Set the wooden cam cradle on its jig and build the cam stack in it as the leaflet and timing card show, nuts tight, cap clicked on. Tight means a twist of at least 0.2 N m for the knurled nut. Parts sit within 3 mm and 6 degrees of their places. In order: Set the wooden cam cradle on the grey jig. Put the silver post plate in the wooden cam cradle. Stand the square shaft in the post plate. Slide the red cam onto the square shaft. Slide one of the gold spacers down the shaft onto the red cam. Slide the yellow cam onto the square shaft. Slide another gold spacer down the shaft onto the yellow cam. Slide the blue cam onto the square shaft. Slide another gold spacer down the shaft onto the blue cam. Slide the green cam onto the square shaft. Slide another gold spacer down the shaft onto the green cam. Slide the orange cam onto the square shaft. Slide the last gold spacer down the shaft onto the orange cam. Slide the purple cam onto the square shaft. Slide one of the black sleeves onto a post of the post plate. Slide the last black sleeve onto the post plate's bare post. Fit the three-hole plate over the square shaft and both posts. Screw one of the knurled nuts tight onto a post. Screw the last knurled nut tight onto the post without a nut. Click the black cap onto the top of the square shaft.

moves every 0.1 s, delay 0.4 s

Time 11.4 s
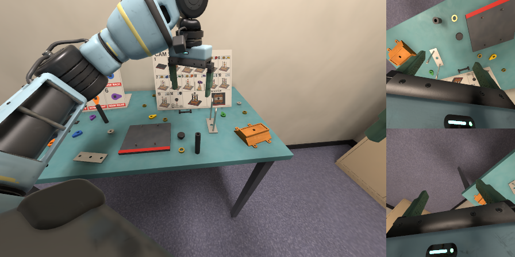C541 R577532277500600501412500547110e617514221 L497547351499600500411500546110e432525325

hold
R500498500 L500498500
R500493500e499494500 L500493500e500494499
R499487499e499488499 L500487499e500488498
R499482499e498482498 L500481499e500482498
R500478499501500500500e497478498 L500477500501500500500e501479497
R500473500e496477498 L500473500e502476496
R500475500e496479500 L500475500e502479497
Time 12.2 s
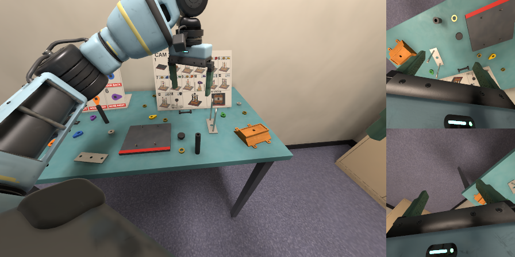C541 R577531277500600501412500547110e617514221 L497546351500600500411500546110e432524326

R499478500e497479499 L500478500e501480497
R500478500500500499500e497477497 L500477500e501478496
R500480499e497479497 L500479499e500479496
R500480499e498481498 L500481499e500482497
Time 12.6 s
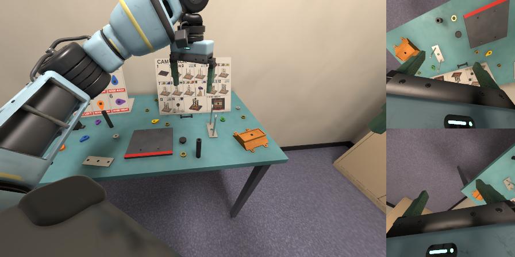C541 R578529279500600502412499547110e616513223 L498544354500600501411499546110e434523326

R500479500501500500500e498480497 L499479500501500499500e500480496
R500476500e496477496 L499475500e500476495
R499480499e496480497 L500479500e502479495
R499483499e497483497 L500483499e503483495
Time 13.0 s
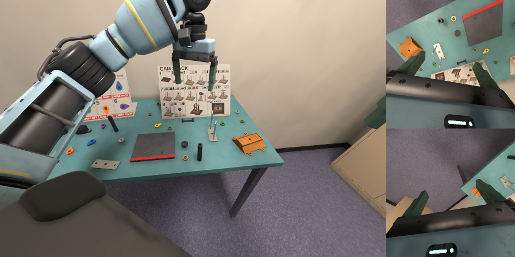C541 R580530282501600502412500547110e617513225 L500545356500600501411499546110e437524328

R500480500e496480496 L500480499e502479493
R500477500e494477495 L500477500e503476491
R500480499e494479495 L500479500e504478491
R500484500e494483496 L500483500e504483491
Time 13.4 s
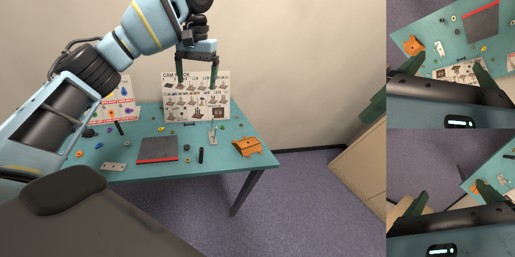C541 R582531286501600503412500547110e617515228 L502546361501600502411500546110e439525330

R500485500e493484496 L500485500e505484490
R501484501e491482494 L500485501e507483487
R501489501e489482493 L501490501499500500500e509483484
R501496503499500501500e491489495 L502498501499500501500e509489487
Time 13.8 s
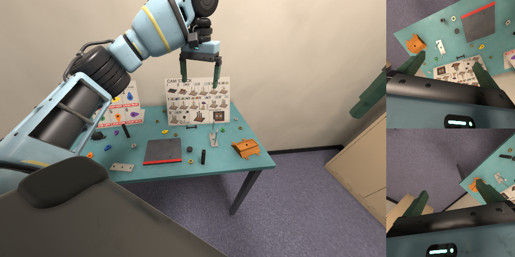C541 R585533293501600503412500547110e618516233 L505547367501600502411500546110e445526333

R502503504498500501500 L502505502499500501500
R502506503 L501508503
L500499502500500500500
hold
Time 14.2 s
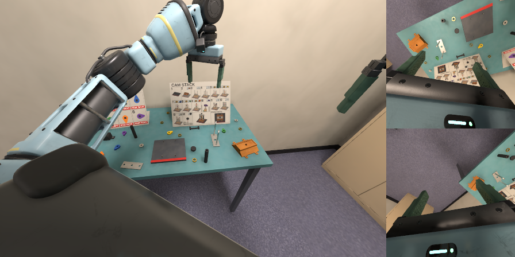C540 R591537304501600502412499547110e619519240 L511552378500600501411500546110e454529337

hold
R503501496500505500500e502496493 L495500498500503500500
R509506494500510500500e506493485 L489503498500508500500e483500502
R516510488500519500500e510489475 L478504495501515500500e468499503
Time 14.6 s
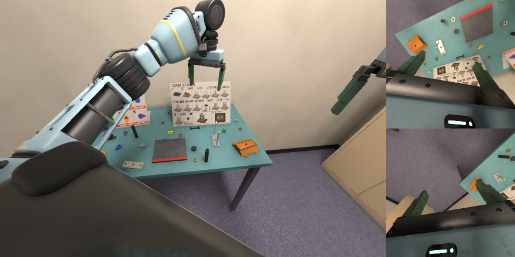C541 R591538304500600501412500547110e619519240 L511553378499600500411500546110e454530336

R523516481500528500500e513488466 L468507492501523500500e456498502
R530519474500538499500e514489458 L458508489500530499500e445493497
R537525470500545500500e517501457 L450511487500536500500e438491491
R539527469500547500500e518512459 L447513486500538500500e439497488
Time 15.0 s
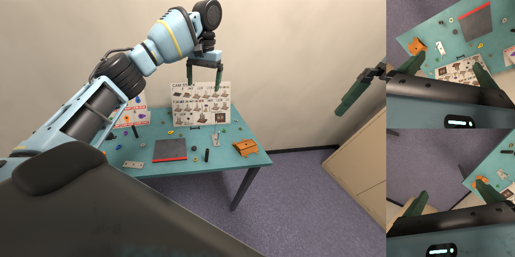C541 R595542301500600500420500561110e621517234 L506555377499600500418499557110e447530337

R540528469500547500500e516516461 L447515487499539500500e444508487
R540527470500547500500 L447514488499539500500e448514485
R539526470500547500500 L447513487500537500500e451515482
R533523474499541499500 L455511488500532500500e460513482
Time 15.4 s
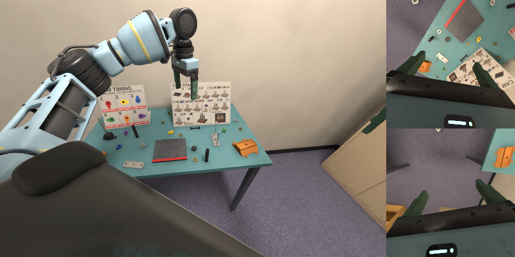C541 R611552289500600500473500596110e629517216 L485560372500600501457499590110e421528335

R526517479499533499500 L464508491500526500500
R518512486500522500500 L476506495500518501500
R512509492500513500500 L486505497500511501500
R506503497500506500500 L494501499500505500500
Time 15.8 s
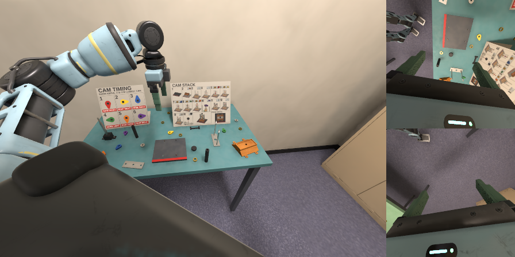C541 R627564276500600500540500591110e633524201 L463566366501600500511500599110e400534327

R502500499
hold
hold
hold
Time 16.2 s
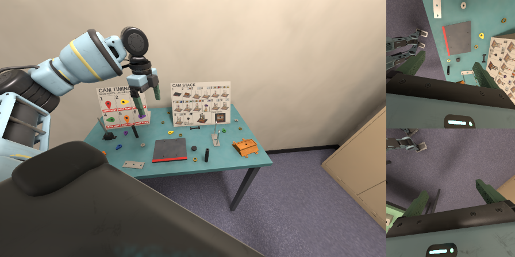C541 R633568272500600500561500579110e634527196 L455568364500600500530500595110e394536324

B501502501
B502505502
B504509502
B506514503
B507518505
B508520506
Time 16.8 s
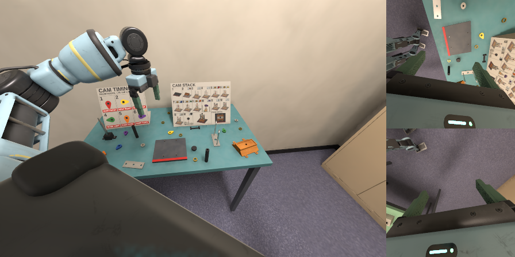C540 R633568272500600500561500579110e634527197 L455568364500600500530500595110e393536324

B510523507
B511526507
B512529508
L498501501 B512532509
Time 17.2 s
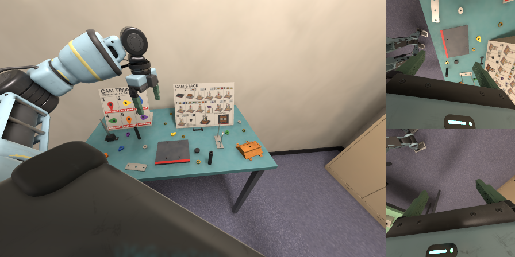C541 R633568272500600500561500579110e633527197 L455568364500600500530500595110e393536324

B513534510
B514535510
B515536510
B516537510
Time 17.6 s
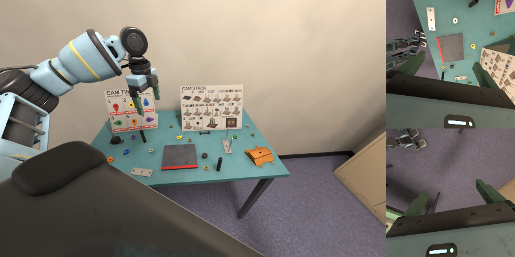C541 R633568272500600500561500579110e632527198 L455568364500600500530500595110e392536325

B515537510
B515538511
B515538511
B515537510
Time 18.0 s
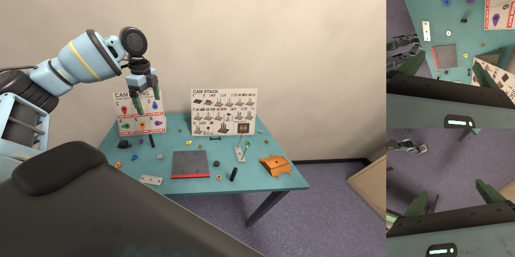C541 R633568272500600500561500579110e633527198 L455568364500600500530500595110e392536325

B515536510
B514535510
B513532509
B512530508
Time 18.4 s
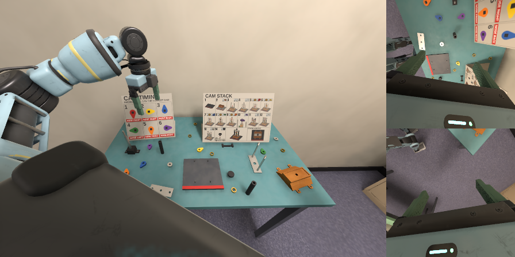C541 R633568272500600500561500579110e633527198 L455568364501600500530500595110e392536325

B511528508
B510525507
B509521506
B508518505
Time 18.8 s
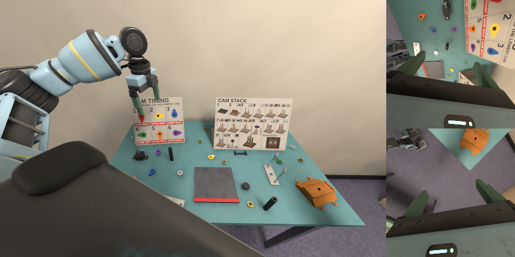C541 R633568272500600500561500579110e633527197 L455568364501600500530500595110e392536324

B506515504
B505511503
B503507502
B501504501
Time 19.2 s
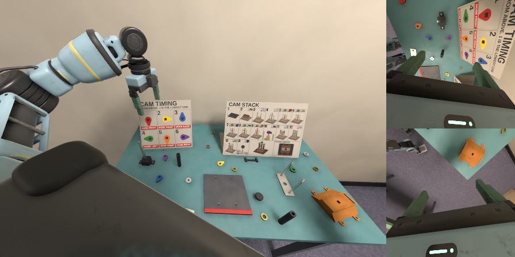C541 R633568272500600500561500579110e634527197 L455568364501600500530500595110e393536324

hold
hold
hold
hold
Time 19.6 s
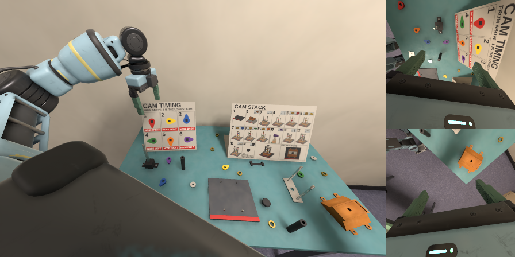C541 R633568272500600500561500579110e634527196 L455568364501600500530500595110e394536323

hold
hold
hold
R504501504500498500500
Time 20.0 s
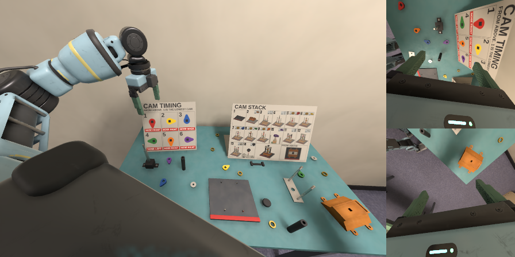C541 R633568272500600500561500579110e634527196 L455568364500600500530500595110e394536324

R508504509500496500496
R512514515500492500500
R516526519500488500496
R517539521500484500500
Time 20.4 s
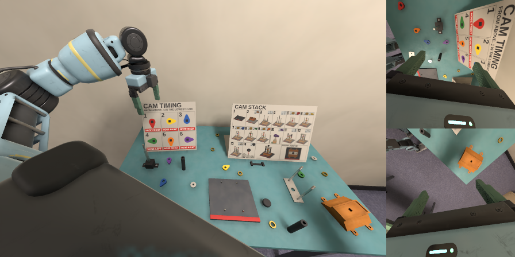C541 R634568273500600500560500580110e634527197 L455568364500600500530500595110e394536324

R517549521501482500496
R516554519501481500500
R515557516500480500495e500516520
R512558515500480500500
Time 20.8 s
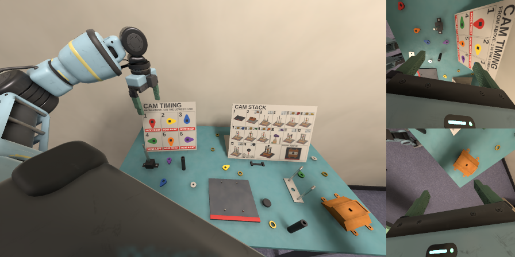C541 R640579280500600500545500589102e635530204 L455568364500600500530500595110e394536323

R510558514501480500496
R510559512501480500500
R509558510501481500497
R507550508501484500500
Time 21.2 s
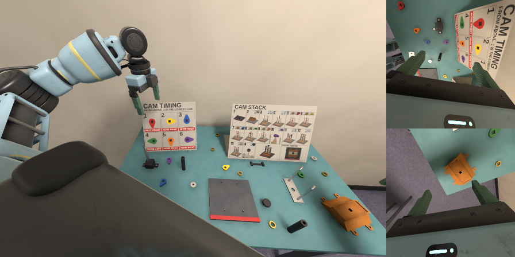C541 R647603288500600499516501599093e635538213 L455568364500600500530500595110e394536323

R505541506501486500500
R503528503501490500500
R501517502501495499500
R501508501500498499500
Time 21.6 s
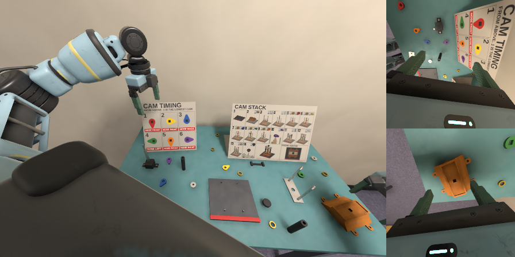C541 R651628293499600499488501599086e633549222 L455568364500600500530500595110e393536323

R500503500500499500500
hold
hold
R502505501500501500480
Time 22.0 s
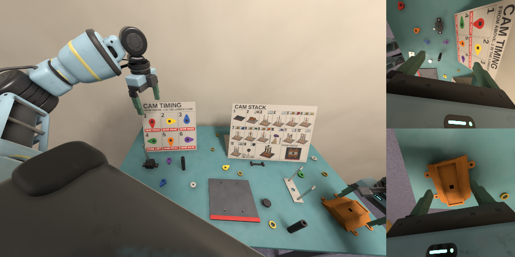C541 R652637294500600500478500598086e632554225 L455568364500600500530500595110e394536323

R503511502500501500476
R502512502
R501509501e497502506
Re498499504
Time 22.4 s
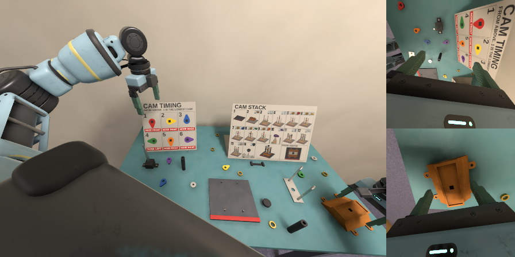C541 R652638294500600500478500598082e632555225 L455568364500600500530500595110e394536324

hold
hold
hold
R500500500500500500475
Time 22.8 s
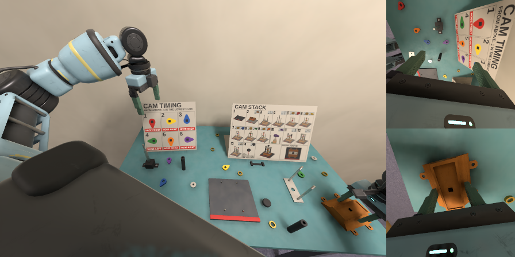C541 R653641295500600500479500598062e631556227 L455568365501600500530500595110e394536324

R500500500
hold
hold
hold
hold
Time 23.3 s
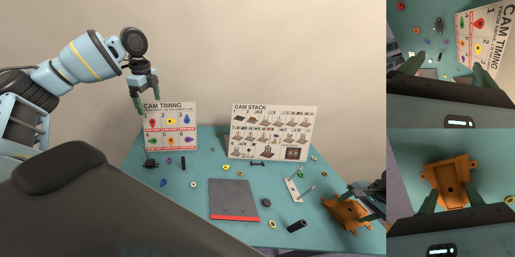C541 R653642295500600500479500598055e631556227 L455569365500600500530500595110e394536324

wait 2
R500494500
R500487500
R499477501500501500500
R496468501
R490459502500502500500
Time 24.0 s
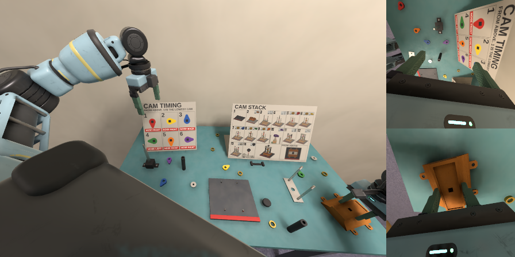C541 R653642295500600500478500598049e631556227 L455569365500600500530500595110e394536324

R481455503499503500500
R469455506499503500500
R459458507500503500500
R452464508500503500500e498479502
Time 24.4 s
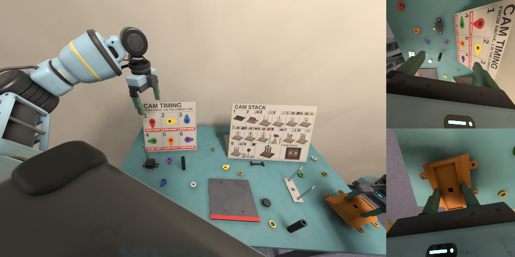C541 R652630295500600500480500598049e632549224 L455568365500600500530500595110e394536324

R447471509500503501500e496481508
R443479510499503501500e494486513
R440484510499503501500e492489518
R440488511500504500500e490490521
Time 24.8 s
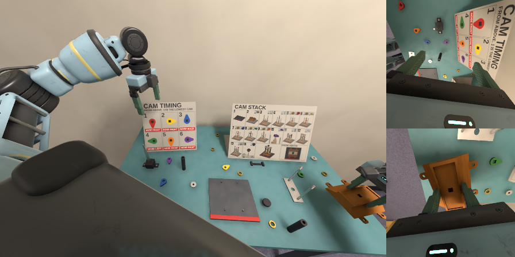C541 R637611298500600500485500599049e633540222 L455569365500600500530500595110e394536324

R440494510500504500500e488492525
R440500510500503501500e486494528
R439503510500503501500
R440508510500503500500
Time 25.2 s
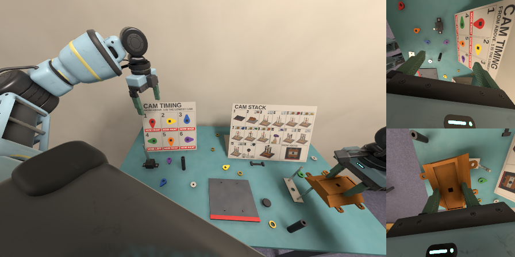C541 R611602302500600500490500599049e629534229 L455568364500600500530500595110e394536324

R441513510500503500500
R443519509500503501500
R446526509500503501500e472510534
R452534508500504500500
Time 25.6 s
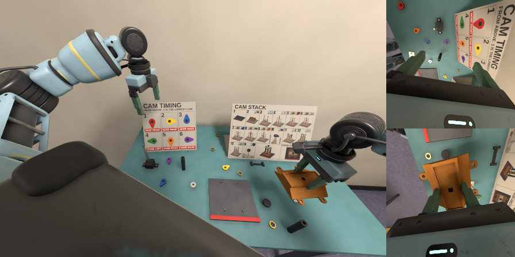C541 R584602306500600500495500600049e621532243 L455568364500600500530500595110e394536323

R458540507501503500500
R470542504501503500500
R483537502
R493528501500501501500
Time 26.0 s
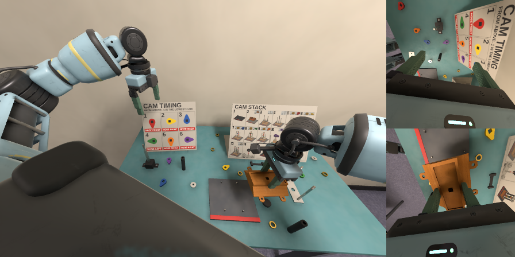C541 R560613311499600499500501600049e609537258 L455568364500600500530500595110e394536323

R498518500500501501500
R500508500
hold
hold
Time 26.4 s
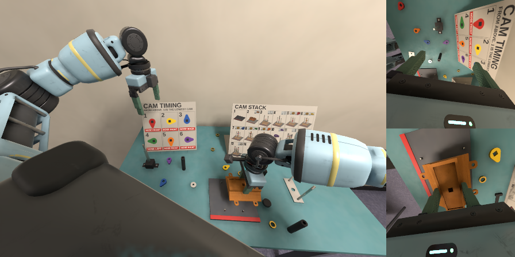C541 R548630312499600500503500600049e602547265 L455568364500600500530500595110e394536323

R493501498
R486502496500500499500
R482504495
R483504495501501500500
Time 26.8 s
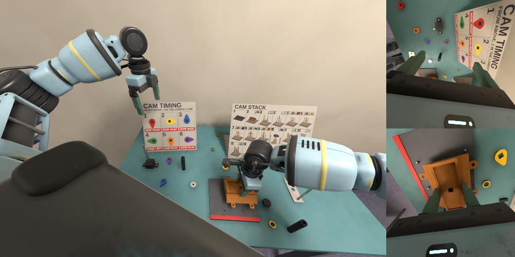C541 R548633313499600500504500600049e602549265 L455568364500600500530500595110e394536324

R490505496
R497504499
R500503500
hold
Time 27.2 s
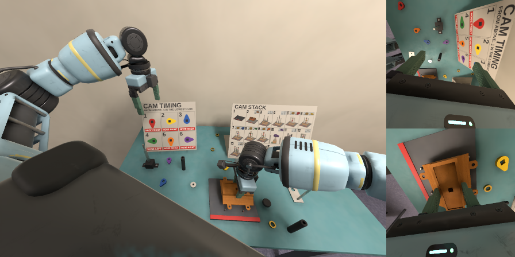C541 R542634311500600500505500600049e598550268 L455568364500600500530500595110e394536323

hold
hold
hold
R500500500
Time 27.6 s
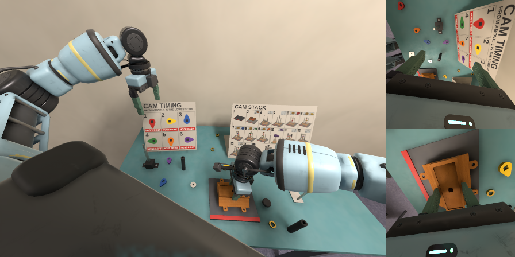C541 R540636310499600501505499600049e598551268 L455568364500600500530500595110e394536324

R500501500
R500503500
R500504500
R499504500
R500504500500500499500
R500504500
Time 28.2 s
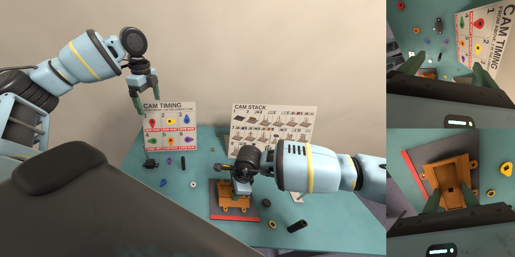C541 R541637310499600501505499600049e598551268 L455568364500600500530500595110e394536323

R500504500
R500504500
R500503500
R500500500
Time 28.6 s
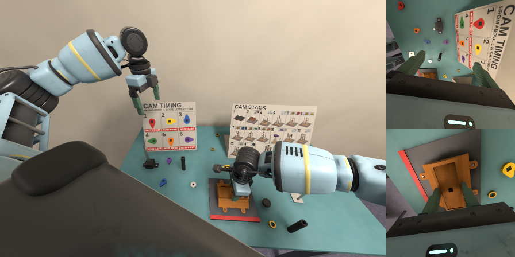C541 R540639310500600501505499600049e597552268 L455568364500600500530500595110e394536323

hold
hold
hold
hold
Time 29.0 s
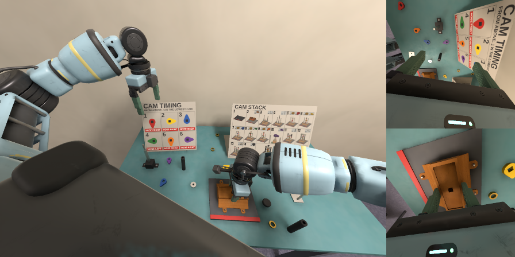C541 R540640310500600501505499600049e597553268 L455568364500600500530500595110e394536324

hold
R500500500500500500514
R500499500
R502496500
R505491500500500500503
R512485501
R520481503499500500507
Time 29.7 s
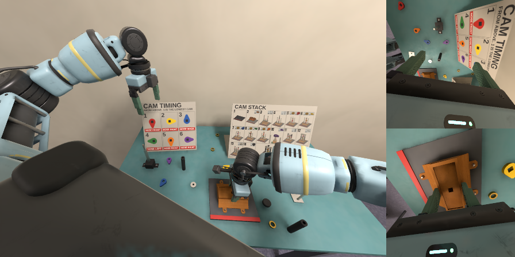C541 R540640310500600501505499600062e597553268 L455568364500600500530500595110e394536324

R531477504499501500500
R540476504500501500508
R546476505500501500500
R550478505500501500508
